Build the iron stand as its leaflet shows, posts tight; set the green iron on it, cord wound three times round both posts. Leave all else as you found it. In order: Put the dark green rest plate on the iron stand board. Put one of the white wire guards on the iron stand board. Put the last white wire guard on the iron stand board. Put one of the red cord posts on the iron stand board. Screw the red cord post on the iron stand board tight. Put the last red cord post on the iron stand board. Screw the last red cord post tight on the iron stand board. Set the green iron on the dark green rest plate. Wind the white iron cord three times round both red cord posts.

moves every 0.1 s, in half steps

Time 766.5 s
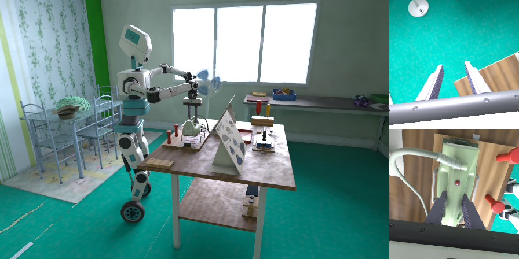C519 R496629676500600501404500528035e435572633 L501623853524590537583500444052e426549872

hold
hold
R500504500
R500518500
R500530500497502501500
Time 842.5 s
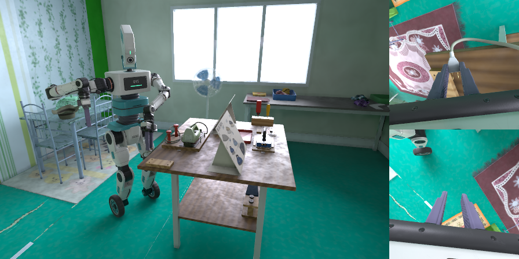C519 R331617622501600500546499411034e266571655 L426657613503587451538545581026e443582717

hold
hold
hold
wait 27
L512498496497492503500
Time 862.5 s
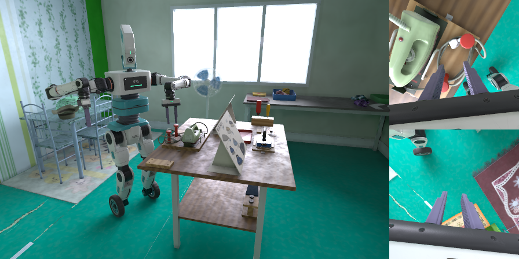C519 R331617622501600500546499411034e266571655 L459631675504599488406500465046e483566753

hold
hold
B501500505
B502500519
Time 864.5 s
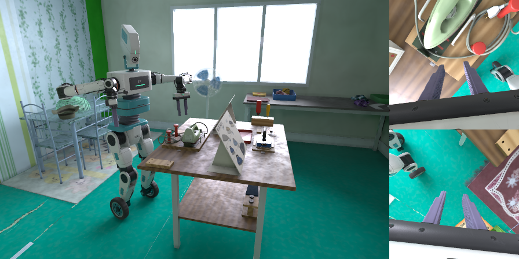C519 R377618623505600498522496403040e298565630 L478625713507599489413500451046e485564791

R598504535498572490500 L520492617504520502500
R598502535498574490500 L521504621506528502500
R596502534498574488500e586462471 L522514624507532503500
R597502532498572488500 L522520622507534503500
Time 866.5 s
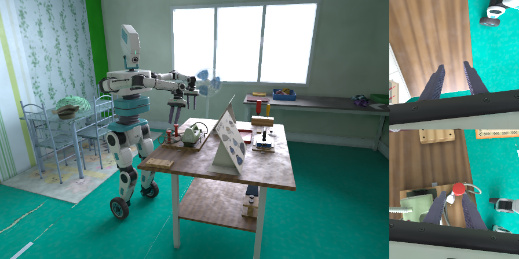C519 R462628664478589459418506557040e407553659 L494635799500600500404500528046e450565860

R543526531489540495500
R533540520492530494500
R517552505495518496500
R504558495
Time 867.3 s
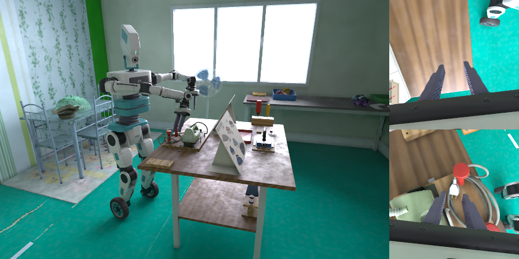C519 R467644667472587459431511572040e415568676 L494635799500600500404500528046e450565860

hold
R500500500
R500502500501500498497
R497510497502500501500
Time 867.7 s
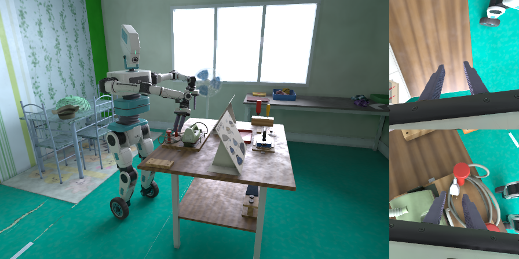C519 R467644666473587460431512572040e415568676 L494635799500600500404500528046e450565860

R495522491504502502500
R493538486504502502500
R490546483503502503500
R490542483
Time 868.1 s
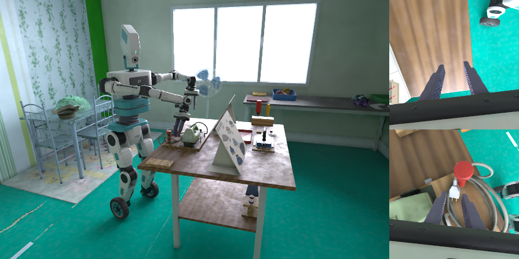C519 R465653663470588462432508573037e414573675 L494635799500600500404500528046e450565860

R490534487502502501500
R491526490
R493522491
R496512494
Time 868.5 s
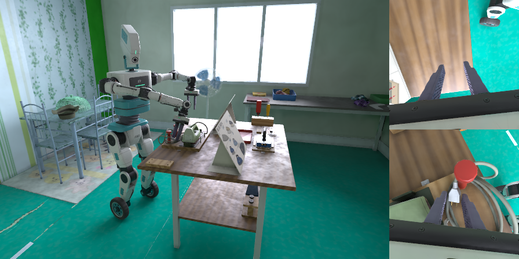C519 R463658661469588463433508574037e413576674 L494635799500600500404500528046e450565860

hold
hold
R500500500500500500463
hold
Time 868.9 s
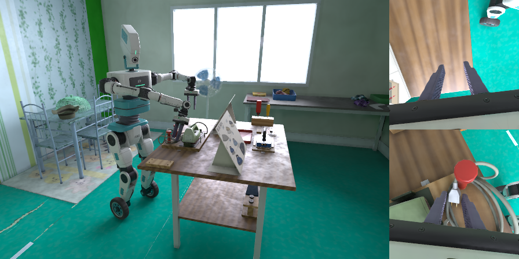C519 R463658661470588463433508574037e413576673 L494635799500600500404500528046e450565860

hold
hold
R500500500
R502492501
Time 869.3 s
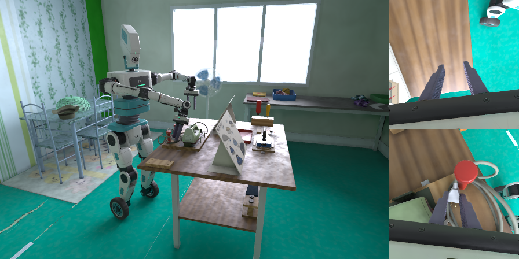C519 R463658661470588463433508574027e413576673 L494635799500600500404500528046e450565860

R504484500
R504476500
R504476500
R504486502
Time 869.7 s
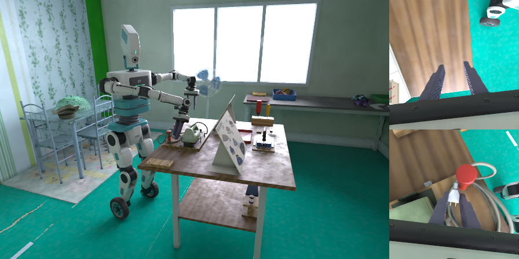C519 R464654661470588463433508574027e413574673 L494635799500600500404500528046e450565860

R502494501
hold
hold
R505496493501498498500
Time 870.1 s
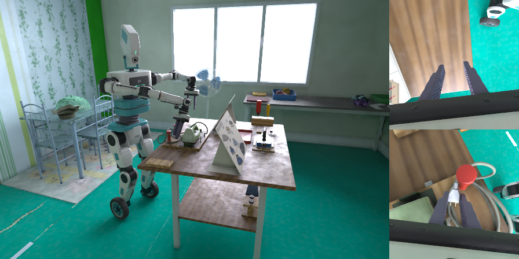C519 R464653661470588463433508574027e413574673 L494635799500600500404500528046e450565860

R509492484502498496500
R511486474507496494500
R509482467510494491500
R501480461515492491500
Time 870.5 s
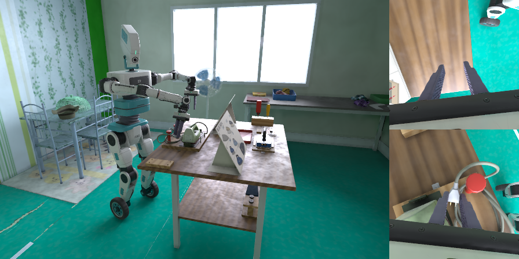C519 R466650656475591466431508572027e411570667 L494635799500600500404500528046e450565860

R493476456516488492500
R487472449521484491500
R482470445525480493500
R481470447526472489500
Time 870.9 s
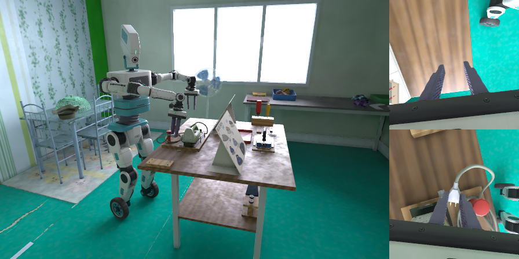C519 R463644643486597480421501562027e402564649 L494635799500600500404500528046e450565860

R478472454527466487500
R466470462530452486500
R452470469534438486500
R441470475537428489500
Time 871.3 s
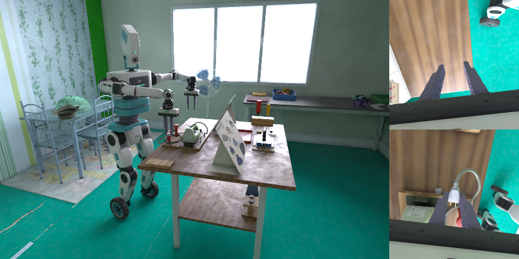C519 R456638636500600498405500532026e382561631 L494635799500600500404500528046e450565860

R437474480536422496500
R441482486530420502500
R446488490524422506500
R448490494517420507500
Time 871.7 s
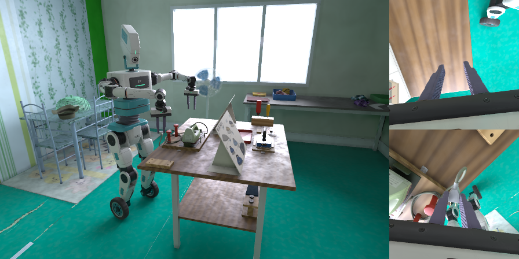C519 R442633633492597522406500467026e372563625 L494635799500600500404500528046e450565860

R450490496514418508500
R452492500511418509500
R456494497507418509500
R462496493503416508500
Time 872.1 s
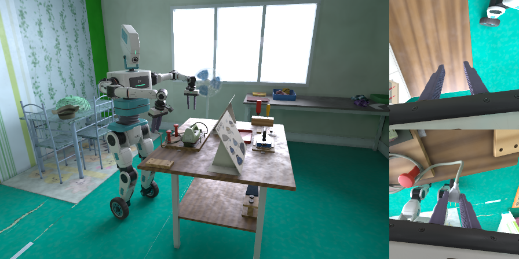C519 R432631632473595518444500417026e375563626 L494635799500600500404500528046e450565860

R470500489502414505500
R477506484499408502500e506486502
R481514477498404499500
R484526471501398498500
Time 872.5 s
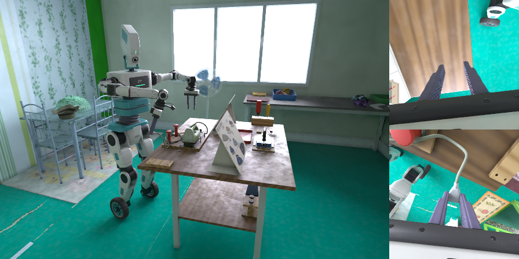C519 R427634628467594495512499401026e375561627 L494635799500600500404500528046e450565860

R483536467502394496500
R483538467502398496500
R486538470503410497500
R491530479503432499500
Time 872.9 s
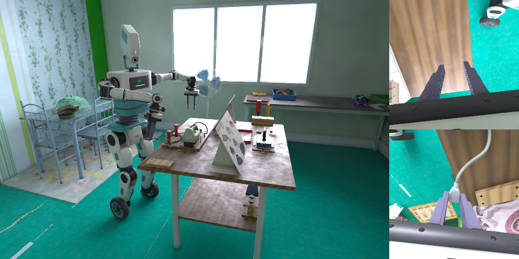C519 R424642621480595477575500434026e366563622 L494635799500600500404500528046e450565860

R493520486503456499500
R497510492503478499500
hold
hold
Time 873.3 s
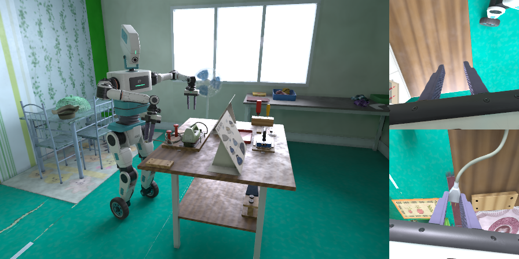C519 R423644620484596475584500446026e362564621 L494635799500600500404500528046e450565860

R502498501498500499500
hold
hold
R509504484500486500500
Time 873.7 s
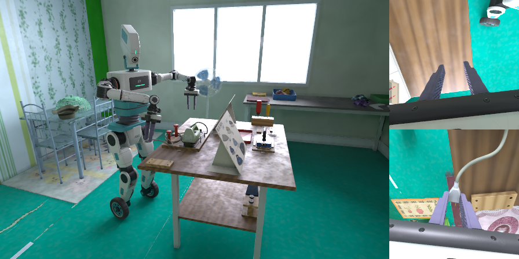C519 R423644620485596475585500447026e362564621 L494635799500600500404500528046e450565860

R518510467502470501500
R530516450502452501500
R541520439500434500500
R549518440498426499500
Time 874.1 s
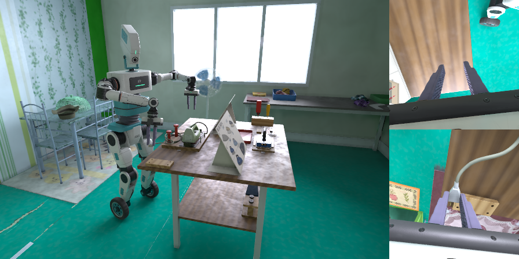C519 R431647608495596472599501486026e361565621 L494635799500600500404500528046e450565860

R555514452498424499500e498502499
R564510471499426497500e510502502
R572506489499428497500e519504506
R579504503498428499500
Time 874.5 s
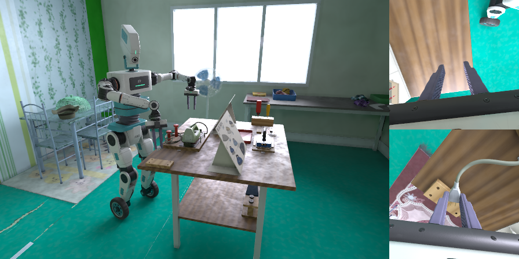C519 R443650602510596473594500535026e364566622 L494635799500600500404500528046e450565860

R582502511500426500500
R572502519500430500500
R556502528499436497500
R543502542499440497500
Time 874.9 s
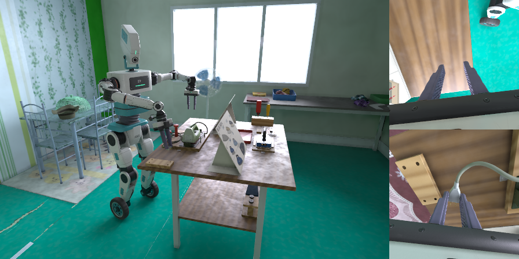C519 R458650606522596481563501577026e370568624 L494635799500600500404500528046e450565860

R535504556500442500500
R530504567502444501500
R528502568503450499500
R522502557501462498500
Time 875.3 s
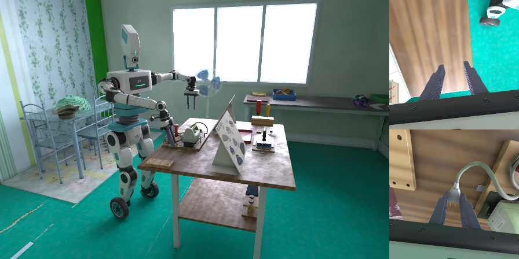C519 R466651619528596493526500597026e373570625 L494635799500600500404500528046e450565860

R515502541500476500500
R508502523502488501500
hold
hold
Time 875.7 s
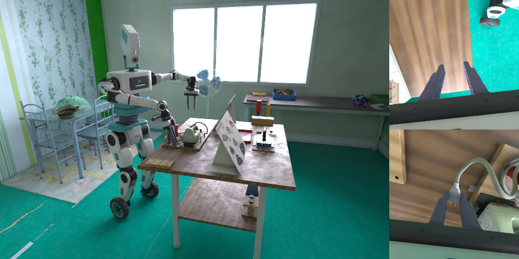C519 R468652625529596497514499599026e374571626 L494635799500600500404500528046e450565860

hold
hold
L501500498
R496498498 L502500496500502500500 B500500501
R497498497500502500500 B500500503
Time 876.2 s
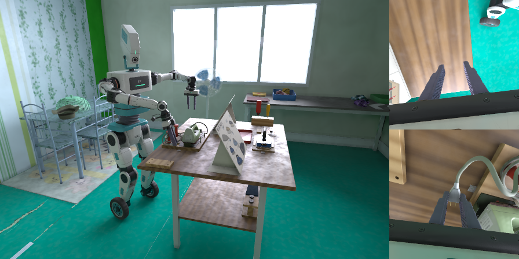C519 R467651625529596497514499599026e374571626 L494635799500600500404500528046e451565860

R497500497 L499500497 B500500505
R494500498500502500500 L500500496 B501500506
R491500496 L503500493500502500500 B501500507
R488498493500504500500 L504500491 B501500508
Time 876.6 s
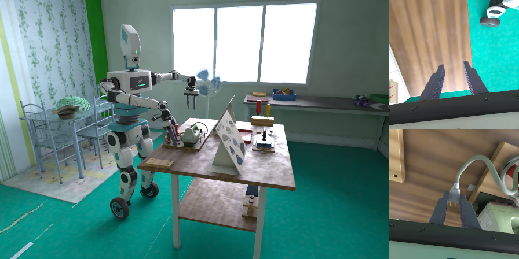C519 R469651626529596497513500599026e375571625 L494635800500600500404500527046e450565860

R484498491 L503500488500504500500 B500500510
R483498489500504500500 L504500486 B501500512
R481500488500506500500 L504500484498504499500 B501500513
R480500485500506500500 L506502481500504500500 B501500514
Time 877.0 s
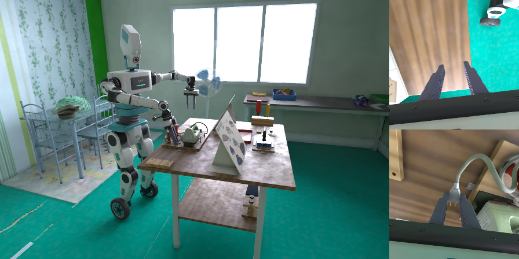C519 R469651627530595497512500599026e377570624 L493635801500600500404500526046e449565862

R477500484500506500500 L507500479500506500500 B501500515
R473500482500506500500 L507500477500506500500 B501500516
R471500481500506500500 L508500475500506500500 B501500517
R470498479502508501500 L507500473500506500500 B501500518
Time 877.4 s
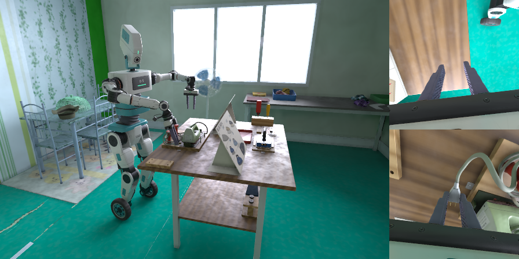C519 R470651627530595497511500599026e377570622 L493635802500600500403500526046e448566862

R468498478501508503500 L508500471500506500500 B502500520
R467500475499508502500 L511500470500508500500 B502500521
R465500475500508500500e469490487 L511500468500508500500 B502500521
R461500473500510500500 L510500465500508500500 B501500521
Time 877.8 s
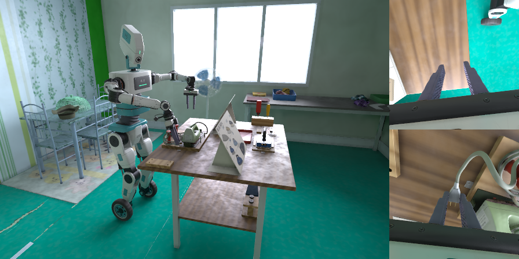C519 R472652628529596497511500599026e380569619 L492635803499600500403499525046e448567863

R460498472500510500500 L511500463498508499500 B501500522
R458500471500510500500 L511500463498508499500 B502500523
R459500470502510501500 L514500462500508500500e529498477 B502500523
R459500470501510503500 L514500460500510500500e532496475 B502500524
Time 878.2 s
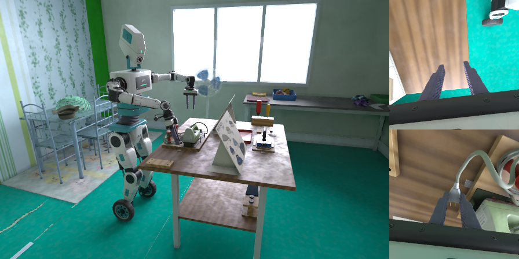C519 R472651629530595497511500599026e380568617 L492635804499600500403500525046e447567863

R457500469499510502500 L513500460501510498500 B502500524
R455498468500510500500 L512500462501508498500 B502500524
R456498466500510500500 L513500460500510500500 B502500524
R456500466500510500500 L513500458500510500500 B502500524
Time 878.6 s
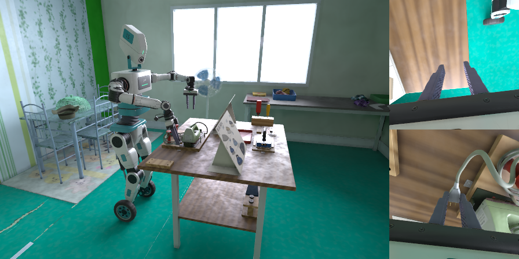C519 R472651629530595497510500599026e381568614 L492635804500600500403500525046e447567863

R455500468502510501500 L513500458498510499500 B501500524
R455500468502510501500 L513500460498510499500 B501500524
R455498468499510502500 L513500460500508500500 B502500524
R455500468499512502500 L515500459500508500500 B502500523
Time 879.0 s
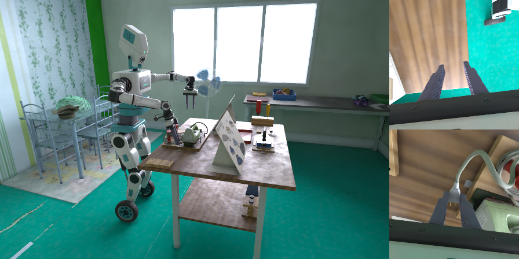C519 R472651629530595497510500600026e382568613 L492635804500600500403500524046e446568863

R457500469500512500500 L515500459500510500500 B502500523
R457500469500510500500 L512500462500510500500 B502500522
R457498469500510500500 L512500462500508500500 B502500522
R459500470502510501500 L514500462498508499500 B501500521
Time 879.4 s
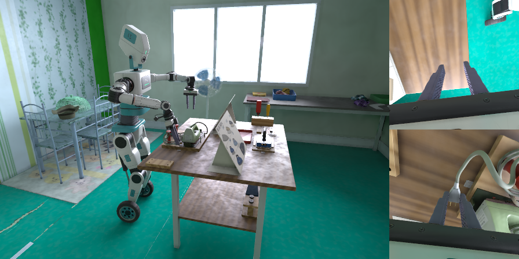C519 R472651629530595497511500599026e382567612 L492635804499600500403499524046e445569861

R460500470502510501500 L513500464498510499500 B501500520
R461498473499508502500 L511500463500510500500 B501500519
R464498472499508502500 L510500465500508500500 B502500518
R466500473500510500500 L511500468501508498500 B502500517
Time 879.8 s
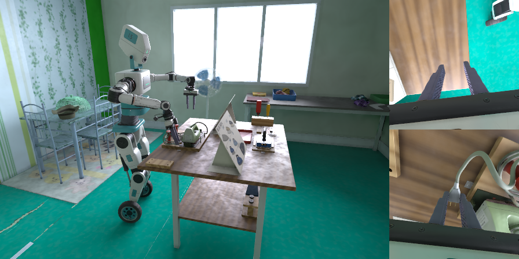C519 R471651628529596497511500599026e381567612 L492635803499600500403499525046e444569860

R465500475500510500500 L511500470501506498500e517494479 B501500516
R466500477500508500500 L510500472500506500500e517494479 B501500515
R470500479500506500500 L510500472500506500500e518498477 B501500514
R474500480502506501500 L509500473500506500500e514502482 B501500513
